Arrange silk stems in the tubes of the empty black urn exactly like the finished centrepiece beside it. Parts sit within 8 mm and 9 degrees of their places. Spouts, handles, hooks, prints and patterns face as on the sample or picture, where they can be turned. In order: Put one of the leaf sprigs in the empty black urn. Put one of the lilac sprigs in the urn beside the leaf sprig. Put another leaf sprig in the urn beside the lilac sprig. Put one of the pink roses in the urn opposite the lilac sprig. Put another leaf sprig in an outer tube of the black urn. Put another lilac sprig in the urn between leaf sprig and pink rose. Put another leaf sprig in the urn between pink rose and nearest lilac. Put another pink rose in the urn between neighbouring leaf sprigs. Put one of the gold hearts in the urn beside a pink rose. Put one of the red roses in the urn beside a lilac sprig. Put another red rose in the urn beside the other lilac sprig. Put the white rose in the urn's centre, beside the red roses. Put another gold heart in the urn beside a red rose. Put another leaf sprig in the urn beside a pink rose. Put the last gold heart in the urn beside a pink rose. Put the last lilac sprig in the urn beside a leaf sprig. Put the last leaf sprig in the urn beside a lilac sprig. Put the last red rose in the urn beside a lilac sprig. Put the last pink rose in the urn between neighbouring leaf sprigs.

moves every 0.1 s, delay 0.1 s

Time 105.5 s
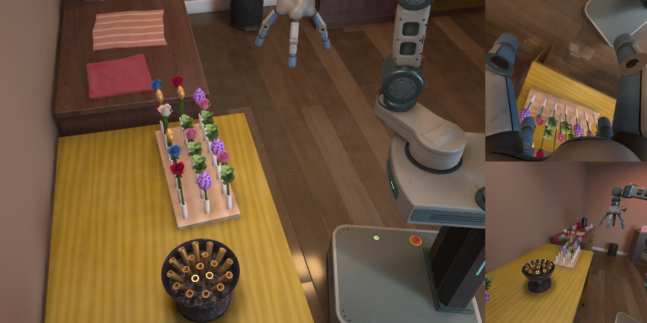C545 R539684542500600500490500400161t500407658i593500658m500593658r407500658e608634526

hold
R500497500
R500490500e500491500
R500482500e500482500
R500476500e500477500
R500476500e499478500
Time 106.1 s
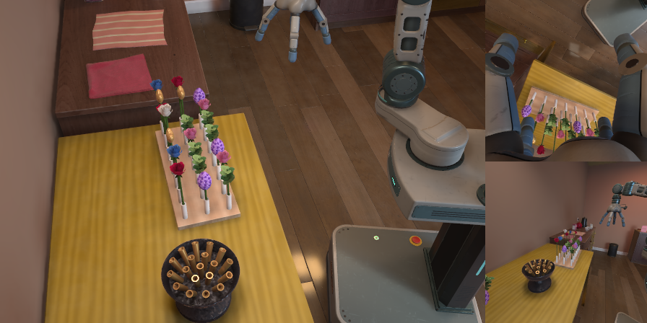C545 R539677542500600500490500400161t500407658i593500658m500593658r407500658e608628526

R500478500e500479500
R500485500e501479500
R500493500
hold
hold
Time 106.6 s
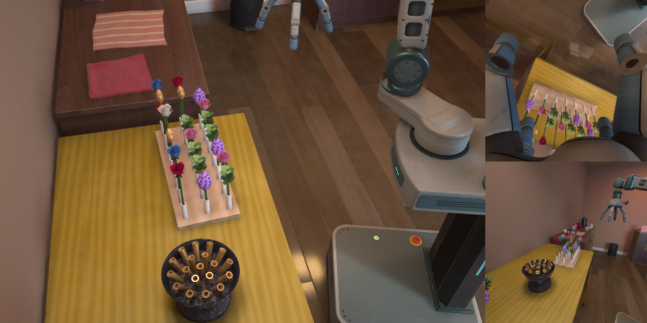C545 R539671542500600500490500400161t500407658i593500658m500593658r407500658e608621526

hold
hold
hold
B503500503
B509500513
B519500526
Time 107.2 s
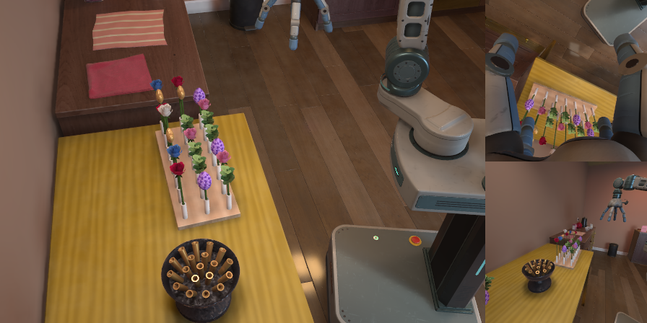C545 R537670541500600500491500400161t500407658i593500658m500593658r407500658e606621525

R498501499 B528501539
B536502550
R499500498 B543502559
B549503565
B553503571
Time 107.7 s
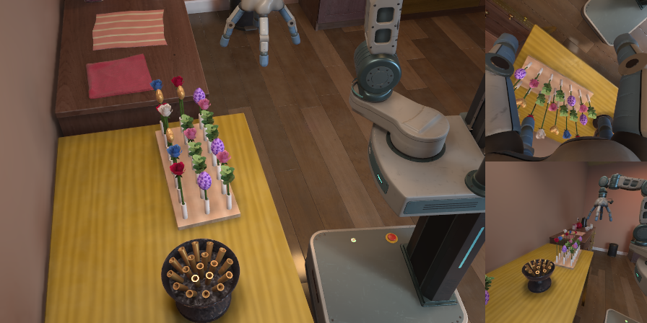C545 R508670517500600500511500401161t500407658i593500658m500593658r407500658e579621515

B555504574
B556504575
B556504574
B554504570
R500500500 B550503566
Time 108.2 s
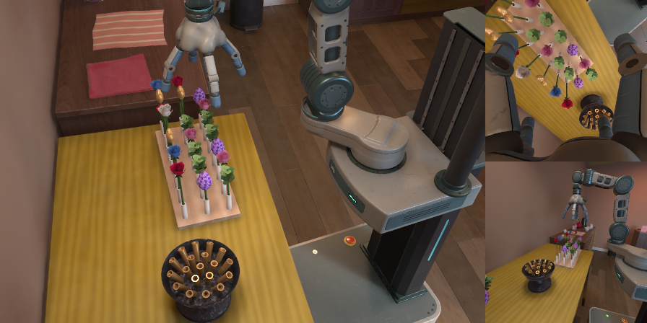C545 R475670474500600500538500408161t500407658i593500658m500593658r407500658e544621492

B544503558
B537502549
B529502538
B521501526
R501499502 B512501514
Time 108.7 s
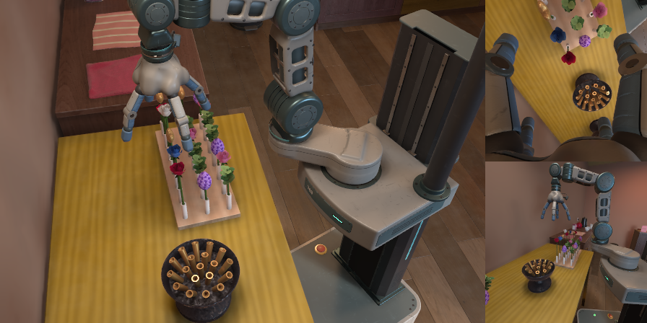C545 R462671443500600500554500416161t500407658i593500658m500593658r407500658e526621473

hold
hold
hold
hold
hold
